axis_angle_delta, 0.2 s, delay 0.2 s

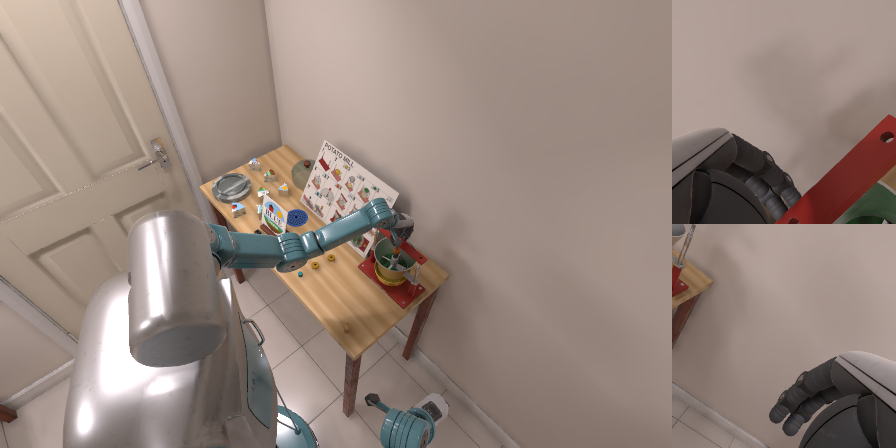R 458 -164 290, -2 2 -100, 95 32 -2, 40, tips 16 20 124, 24 75 125, 7 75 125. L 616 370 239, 0 3 -100, -90 -44 -1, 23, tips 16 -28 124, 23 -65 125, 7 -65 125. Base. Camera 211 -335 1211, 17 64 -75, 97 -25 0

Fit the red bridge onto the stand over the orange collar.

right position: 0.0 0.0 0.0; thumb: 0.0 0.0 0.0; index: 0.0 0.0 0.0; middle: 0.0 0.0 0.0
left position: 0.0 0.1 -1.0; rotation: 0.46 0.02 0.89 0.3; gripper: 0.8; thumb: 0.2 -2.0 -0.6; index: -0.1 0.9 -0.3; middle: -0.1 0.9 -0.3
base: 0.0 0.0 0.0
